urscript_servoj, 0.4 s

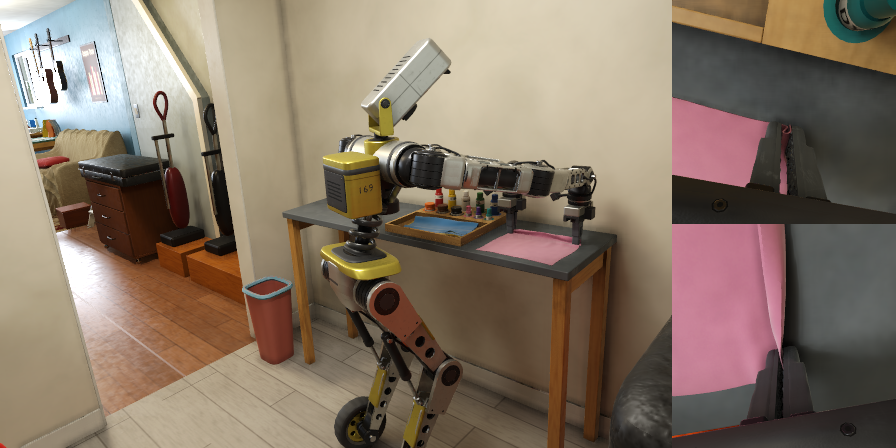R joints 77 21 -84 41 81 -82 -88, 597 -226 13, -2 -1 -100, 95 32 -2, 2. L joints 77 -1 -91 51 -99 82 -20, 526 -16 13, -2 -1 -100, 95 31 -2, 7. Torso joints 378. Base. Camera -697 -1297 598, 38 88 -29, 90 -42 -9
servoj([1.3398, 0.3593, -1.4731, 0.7236, 1.4173, -1.4383, -1.5288]) # right
rq_move(250) # right
servoj([1.3505, -0.0138, -1.5813, 0.8847, -1.7196, 1.4330, -0.3423]) # left
rq_move(238) # left
set_torso([0.378])
set_base([0.000, 0.000, 0.0000])

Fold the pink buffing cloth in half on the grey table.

servoj([1.3447, 0.3833, -1.4699, 0.7671, 1.4168, -1.4519, -1.5100]) # right
rq_move(255) # right
servoj([1.3572, -0.0046, -1.5789, 0.9125, -1.7129, 1.4452, -0.3266]) # left
rq_move(245) # left
set_base([0.000, 0.000, 0.0002])
